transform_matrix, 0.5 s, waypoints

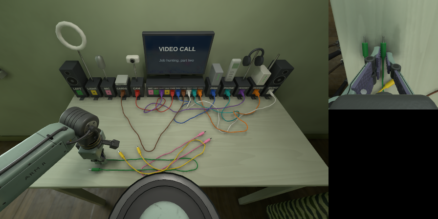R 445 250 21, -1 11 -99, 100 1 -1, 11. Base. Head 0 50. Camera 233 0 572, 65 0 -76, 0 -100 0
matrix: -0.011 1.000 -0.010 0.445 0.994 0.012 0.107 0.250 0.107 -0.009 -0.994 0.021; gripper: 0.011
base: 0.000 0.000 0.000
head: 0.002 0.868

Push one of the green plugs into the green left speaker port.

matrix: 0.269 0.963 0.023 0.482 0.956 -0.270 0.111 0.301 0.114 -0.008 -0.993 0.086; gripper: 0.008
